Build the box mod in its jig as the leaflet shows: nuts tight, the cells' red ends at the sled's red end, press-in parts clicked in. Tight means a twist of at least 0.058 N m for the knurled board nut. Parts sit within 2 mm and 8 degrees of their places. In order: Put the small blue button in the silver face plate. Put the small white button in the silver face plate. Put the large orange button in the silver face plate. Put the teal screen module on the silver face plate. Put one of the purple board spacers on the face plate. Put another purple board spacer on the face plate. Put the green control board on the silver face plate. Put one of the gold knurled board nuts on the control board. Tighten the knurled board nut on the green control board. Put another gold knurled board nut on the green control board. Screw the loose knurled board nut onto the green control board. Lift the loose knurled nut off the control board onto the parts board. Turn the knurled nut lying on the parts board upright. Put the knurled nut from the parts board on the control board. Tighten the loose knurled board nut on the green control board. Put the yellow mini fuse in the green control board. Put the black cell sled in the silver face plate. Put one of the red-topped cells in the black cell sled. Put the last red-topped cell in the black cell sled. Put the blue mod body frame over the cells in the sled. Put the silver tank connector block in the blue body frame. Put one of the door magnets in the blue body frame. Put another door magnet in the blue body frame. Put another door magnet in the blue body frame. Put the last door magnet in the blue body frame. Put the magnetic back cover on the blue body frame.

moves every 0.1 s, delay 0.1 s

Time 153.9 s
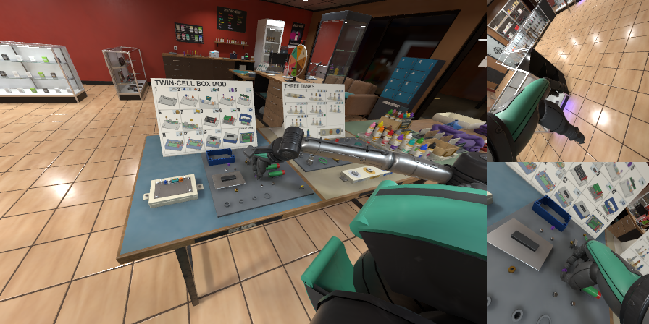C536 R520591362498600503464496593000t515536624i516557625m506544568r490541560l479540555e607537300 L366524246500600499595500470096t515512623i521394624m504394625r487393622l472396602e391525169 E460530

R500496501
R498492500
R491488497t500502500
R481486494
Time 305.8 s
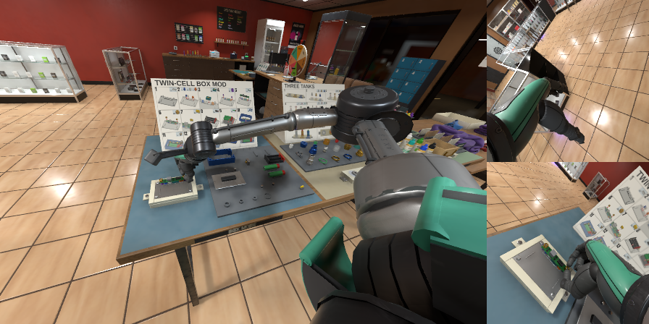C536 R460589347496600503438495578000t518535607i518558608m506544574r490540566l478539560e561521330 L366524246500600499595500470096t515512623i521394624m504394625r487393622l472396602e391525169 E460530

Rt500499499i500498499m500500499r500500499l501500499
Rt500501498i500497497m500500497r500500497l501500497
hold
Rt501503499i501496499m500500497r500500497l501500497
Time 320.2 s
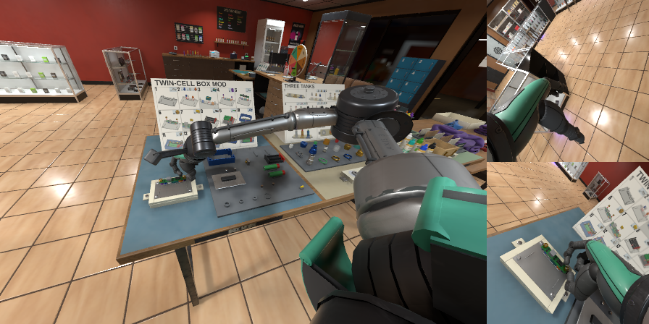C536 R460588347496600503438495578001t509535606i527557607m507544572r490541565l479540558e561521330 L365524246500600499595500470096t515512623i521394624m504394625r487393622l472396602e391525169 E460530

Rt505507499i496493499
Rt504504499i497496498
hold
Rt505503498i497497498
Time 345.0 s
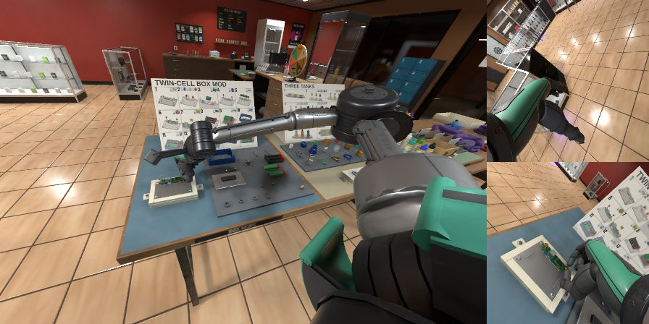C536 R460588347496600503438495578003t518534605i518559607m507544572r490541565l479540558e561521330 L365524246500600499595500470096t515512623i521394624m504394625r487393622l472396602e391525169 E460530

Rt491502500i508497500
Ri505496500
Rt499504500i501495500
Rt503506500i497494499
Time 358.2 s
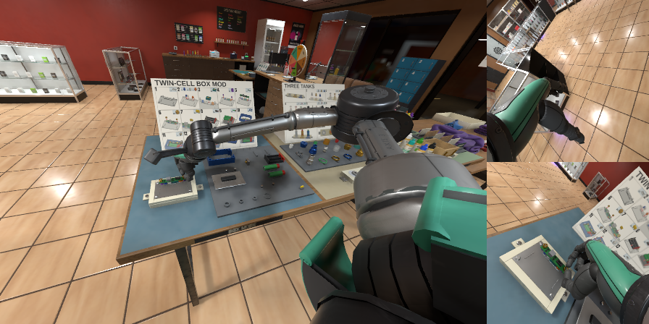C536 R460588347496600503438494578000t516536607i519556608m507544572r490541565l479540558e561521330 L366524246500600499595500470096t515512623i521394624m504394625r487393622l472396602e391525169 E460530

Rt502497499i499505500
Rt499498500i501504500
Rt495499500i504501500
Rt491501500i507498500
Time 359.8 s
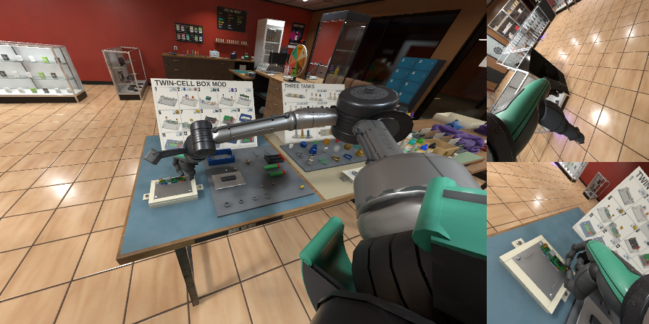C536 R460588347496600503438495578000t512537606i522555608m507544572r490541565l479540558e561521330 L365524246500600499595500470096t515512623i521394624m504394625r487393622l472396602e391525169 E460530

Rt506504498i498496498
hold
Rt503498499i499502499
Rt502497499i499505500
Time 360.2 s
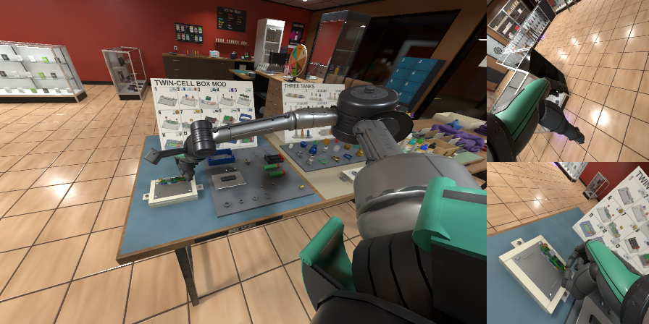C536 R460588347496600503438494578000t517536606i519555608m507544572r490541565l479540558e561521330 L365524246500600499595500470096t515512623i521394624m504394625r487393622l472396602e391525169 E460530

Ri500504500
Rt497498500i503503500
Rt493500501i507499500
Rt490501501i508497500
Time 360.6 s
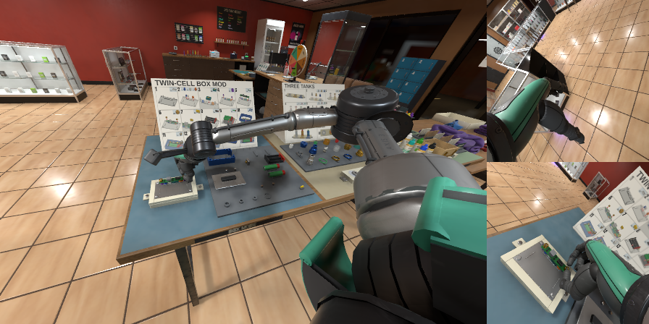C536 R460588347496600503438495578004t518534605i519560608m507544572r490541565l479540558e562521330 L365524246500600499595500470096t515512623i521394624m504394625r487393622l472396602e391525169 E460530

Rt493502500i506496500
Rt497503499i501495499
Rt502506499i497494498
Rt504507499i495492498
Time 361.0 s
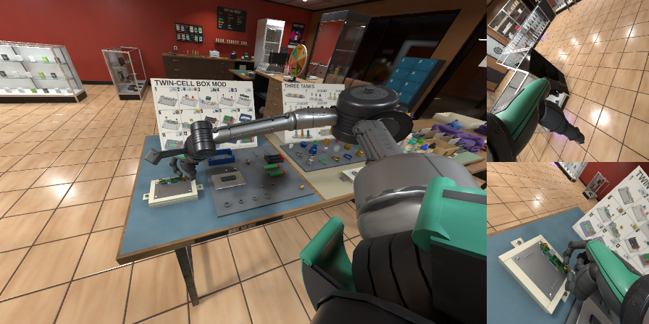C536 R460588347496600504438495578000t509536606i527557608m507544572r490541565l479540558e561521330 L366524246500600499595500470096t515512623i521394624m504394625r487393622l472396602e391525169 E460530

Rt505505499i497495498
hold
Rt505503498i498496497
Rt505502498i497497497
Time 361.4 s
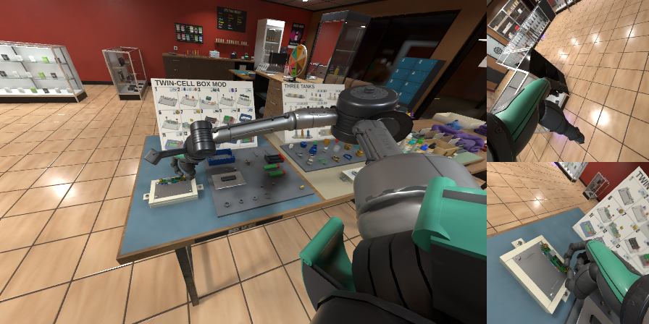C536 R460588347496600503438494578000t511539606i525554608m507544572r490541565l479540558e562521330 L366524246500600499595500470096t515512623i521394624m504394625r487393622l472396602e391525169 E460530

Rt506502498i496497498
Rt506503498
Rt506503498i497496498
Rt505504498
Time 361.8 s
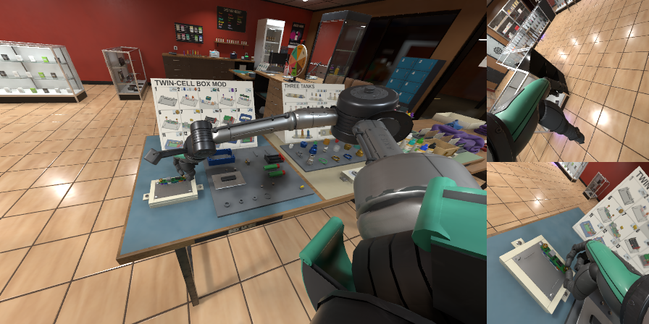C536 R460588347496600503438495578000t514536606i521555608m507544572r490541565l479540558e562521330 L366524246500600499595500470096t515512623i521394624m504394625r487393622l472396602e391525169 E460530

Rt505504497
Rt502499500i499501500
Rt502498500i499504500
Rt501497500i499505500
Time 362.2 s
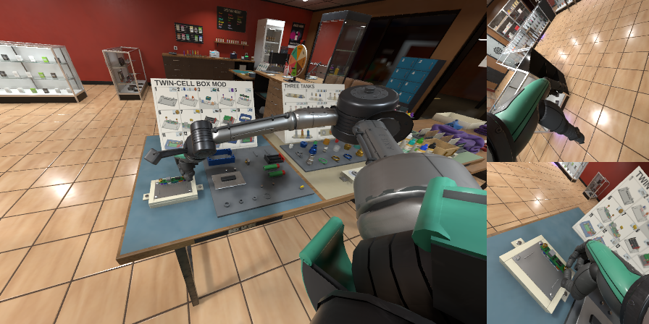C536 R460588347496600503438495578000t518536606i519556608m507544572r490541565l479540558e561521330 L365524246500600499595500470096t515512623i521394624m504394625r487393622l472396602e391525169 E460530

Rt499497500i502503500
Rt494499500i505501500
Rt491501500i508498500
Rt491502500i507497500
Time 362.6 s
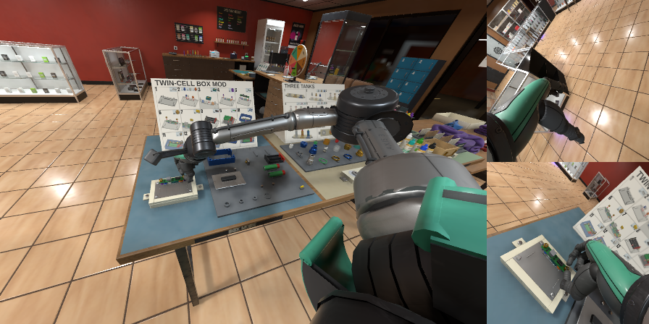C536 R460588347496600503438495578004t517533606i521560608m507544572r490541565l479540558e561521330 L366524246500600499595500470096t515512623i521394624m504394625r487393622l472396602e391525169 E460530

Rt496503500i504495500
Rt501505499i499494498
Rt504506499i496492498
Rt505505499i495494498
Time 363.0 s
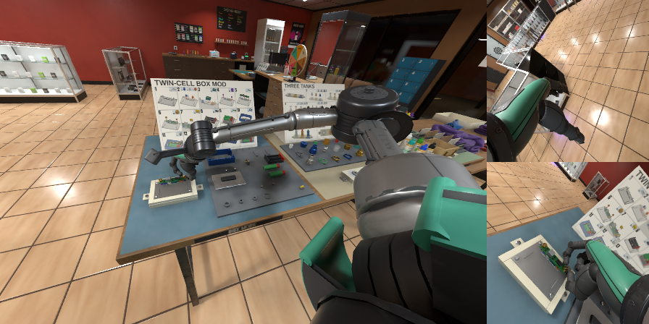C536 R460588347496600503438495578000t509537606i527556608m507544572r490541565l479540558e561521330 L366524246500600499595500470096t515512623i521394624m504394625r487393622l472396602e391525169 E460530

hold
Rt504503499
Rt505503498
Rt506502498i498497497
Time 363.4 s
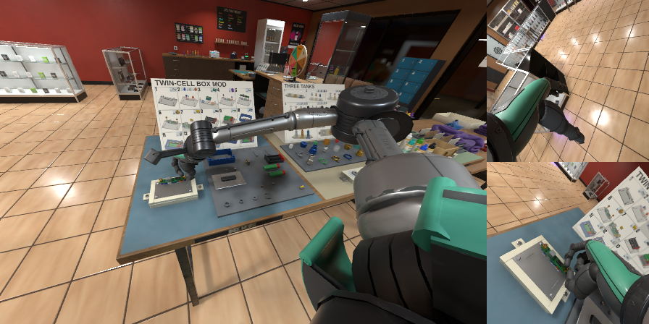C536 R460588347496600504438494578000t511538606i524554609m507544572r490541565l479540558e561521330 L366524246500600499595500470096t515512623i521394624m504394625r487393622l472396602e391525169 E460530

Ri497497497
Rt507503498
Ri498496498
Rt505504498
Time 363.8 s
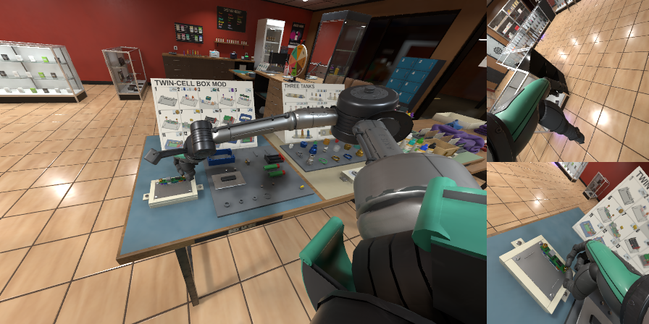C536 R460588347496600503438495578000t514537606i521556608m507544572r490541565l479540558e561521330 L366524246500600499595500470096t515512623i521394624m504394625r487393622l472396602e391525169 E460530

Rt502499500i498500500
Rt502498500i499502500
Rt502497500i499505500
Rt500497500i500504500
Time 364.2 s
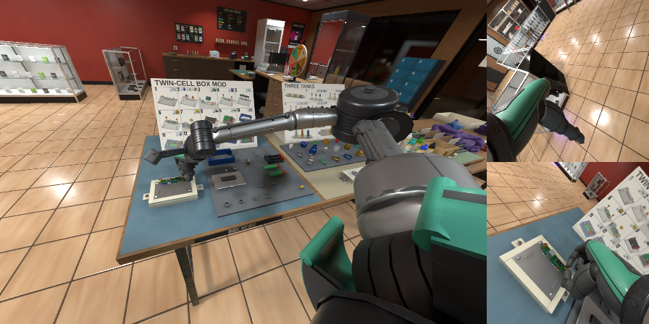C536 R460588347495600503438495578000t518536606i519557608m507544572r490541565l479540558e561521330 L365524246500600499595500470096t515512623i521394624m504394625r487393622l472396602e391525169 E460530

Rt496498500i504502500
Rt492500500i507499500
Rt491502500i508496500
Rt494503500
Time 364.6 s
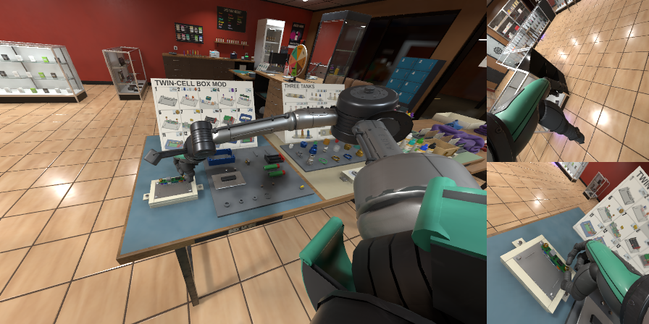C536 R460588347496600503438495578003t513534606i524559608m507544572r490541565l479540558e561521330 L366524246500600499595500470096t515512623i521394624m504394625r487393622l472396602e391525169 E460530

Rt499504499i501495499
Rt503506499i497493498
Rt504506498i495492497
Rt504504499i496495498
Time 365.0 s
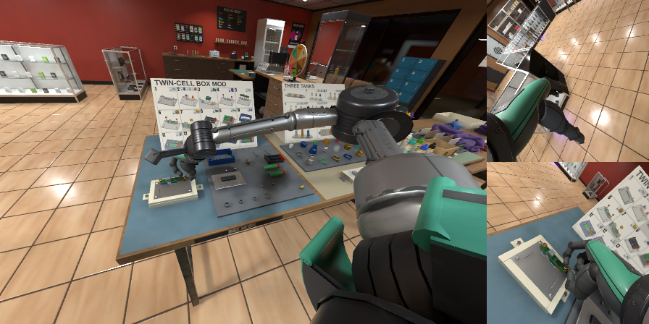C536 R460588347496600503438495578000t511539605i526553607m507544572r490541565l479540558e561521330 L365524246500600499595500470096t515512623i521394624m504394625r487393622l472396602e391525169 E460530

hold
Rt505502499
Ri497497498
Rt506502498
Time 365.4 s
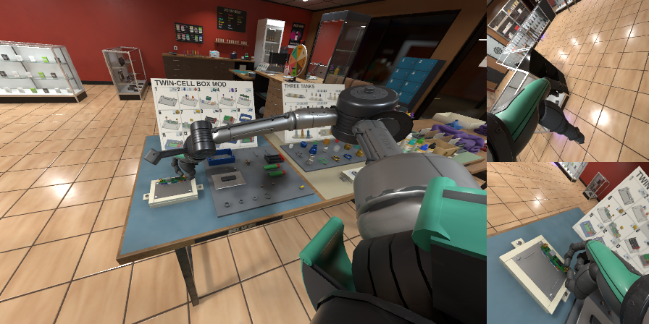C536 R460588347496600503438494578000t511539606i524554608m507544572r490541565l479540558e561521330 L366524246500600499595500470096t515512623i521394624m504394625r487393622l472396602e391525169 E460530

Rt507502498i497497498
Ri498496498
Rt506504498i498496498
hold
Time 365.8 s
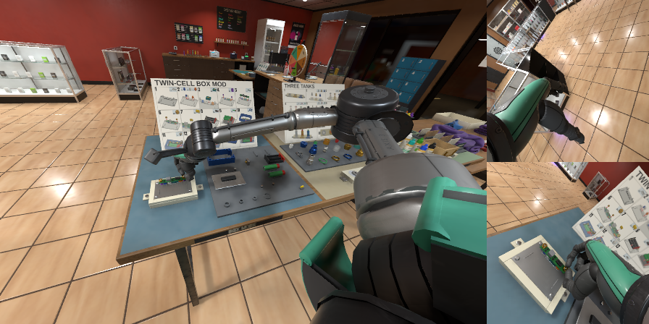C536 R460588347496600504438494578000t515537606i520555608m507544572r490541565l479540558e562521330 L366524246500600499595500470096t515512623i521394624m504394625r487393622l472396602e391525169 E460530

Rt503503498i500497498
Rt502500499i500501499
Rt502497500i500505500
Ri499505500
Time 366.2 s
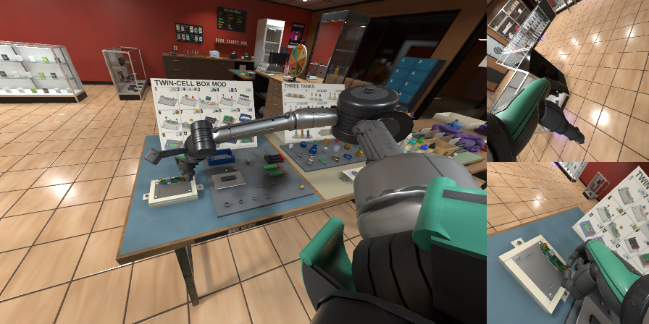C536 R460588347496600503438495578000t518536605i519556607m507544572r490541565l479540558e561521330 L365524246500600499595500470096t515512623i521394624m504394625r487393622l472396602e391525169 E460530

Rt500497500
Ri500501500
hold
hold
Ri500501500m500500501
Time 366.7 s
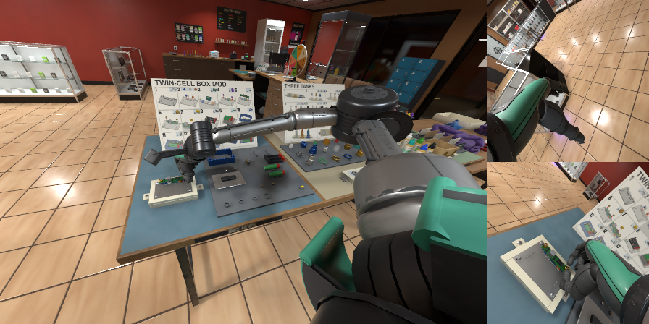C536 R460588347496600503438495578005t518533606i518561608m507544574r491540566l479539559e561521330 L365524246500600499595500470096t515512623i521394624m504394625r487393622l472396602e391525169 E460530

Rt499499501m500499502r500499501l500499501
hold
Rt499503501i500496500
Rt500505500i500495500
Ri500495500
Ri501495500
Rt500498499i500499499
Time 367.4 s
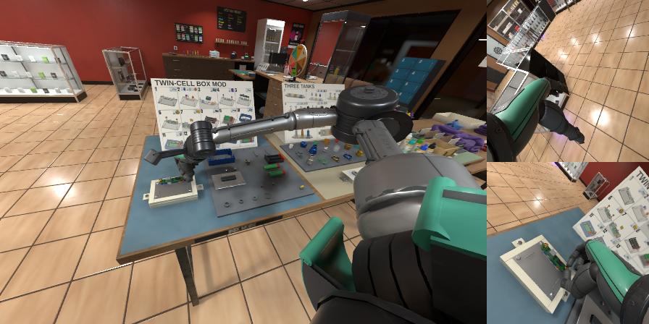C536 R460588347496600503438495578000t518536606i518557608m507543574r491540566l479539559e561521330 L366524246500600499595500470096t515512623i521394624m504394625r487393622l472396602e391525169 E460530

Rt500500499i500497498m500500498r500501498l500500498
Rt500501498i500498498m500500497r500500497l501500497
Rt501503499i501497499m500500497
Ri501497499m500500497r500500497l501501497
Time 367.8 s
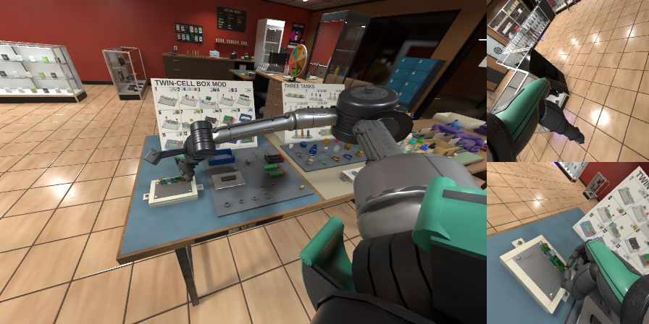C536 R460588347496600503438495578000t517535606i519556607m507544573r491540564l479539558e561521330 L366524246500600499595500470096t515512623i521394624m504394625r487393622l472396602e391525169 E460530

Rm500500497r499500497
Ri500496498m500500497l500500498
Rt500502499m500500497r500501497l500501498
Rm500500497r500501498
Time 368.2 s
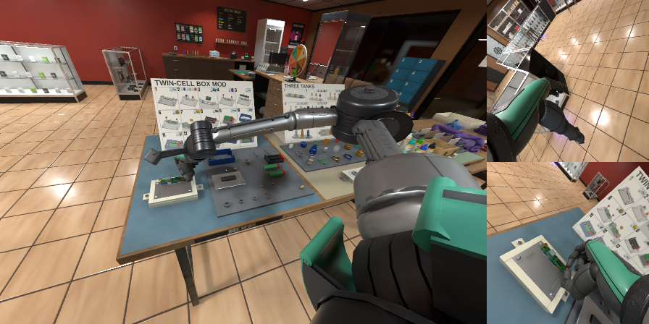C536 R460588347496600503438495578000t518536606i519556608m507544568r490540561l479540555e561521330 L365524246500600499595500470096t515512623i521394624m504394625r487393622l472396602e391525169 E460530

hold
Rm500501498r500501499
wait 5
Ri500498499m500500501r500500501l500500501
Rt500499500i500503500m500500502r500500502
Rt500498500i501505500m500500503r500499503l500500502
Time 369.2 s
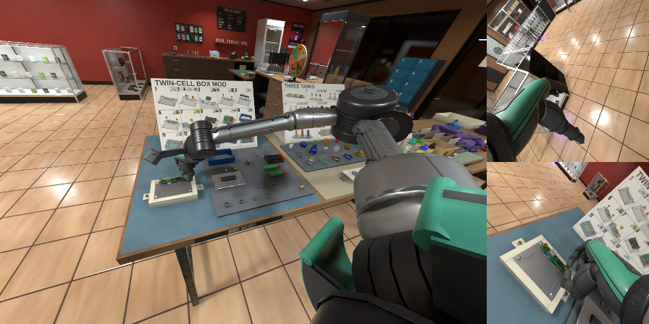C536 R460588347496600503438495578000t518536605i519556608m507545565r490542559l479541554e561521330 L366524246500600499595500470096t515512623i521394624m504394625r487393622l472396602e391525169 E460530

Rt498498500i503504500m500500503l501499502
Rt494499500i506501500r500500502l501499502
Rt491501500i507497500m500500502r500500502l500500502
Ri506497500m500500502
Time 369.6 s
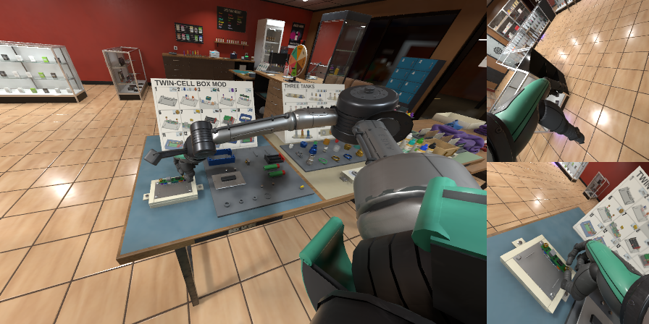C536 R460588347496600503438495578003t515534605i522560608m507545569r491541562l479540556e561521330 L366524246500600499595500470096t515512623i521394624m504394625r487393622l472396602e391525169 E460530

Rt497503500i502496500
Rt502505499i498495499r500500501l501500501
Rt505507499i496493498m500500501
Rt505505499r500500501
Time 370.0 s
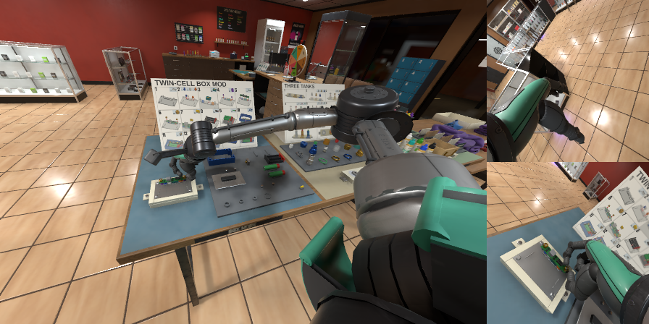C536 R460588347496600503438495578000t509537605i526555607m507545570r491541563l479540557e561521330 L366524246500600499595500470096t515512623i521394624m504394625r487393622l472396602e391525169 E460530

Rt504503499i497496498l500500501
hold
Rt505503498i497496497m500500501
Rt505503498i497496497
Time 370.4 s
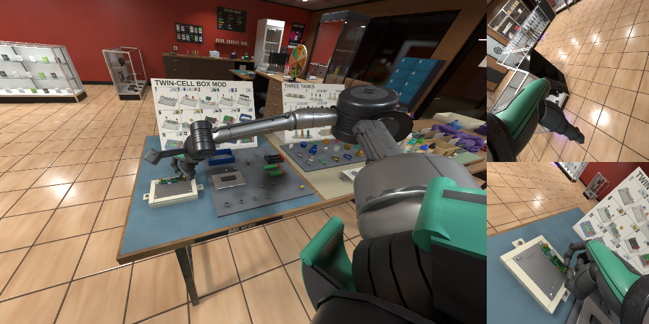C536 R460588347496600504438494578000t512538606i524554608m507545571r491541564l479540558e561521330 L365524246500600499595500470096t515512623i521394624m504394625r487393622l472396602e391525169 E460530

Rt505503498i496496497r500500501
Rt505504498
Rt505504498i498496498
hold
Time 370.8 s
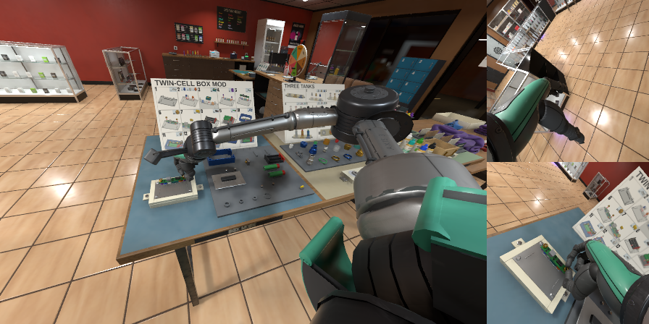C536 R460588347496600503438494578000t515536606i520555608m507544572r491541565l479540559e561521330 L365524246500600499595500470096t515512623i521394624m504394625r487393622l472396602e391525169 E460530

Rt503499500i499500500
Rt502498499i499503500
Rt502497499i499505500
Rt500498500i501504500
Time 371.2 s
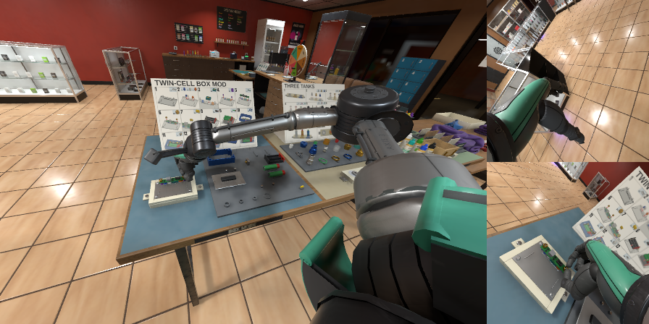C536 R460588347496600503438495578000t518535606i519556608m507545572r491541565l479540559e561521330 L365524246500600499595500470096t515512623i521394624m504394625r487393622l472396602e391525169 E460530

Rt495499500i504501500
Rt491501500i507498500
Rt491502500i508497500
Rt495502500i505496499
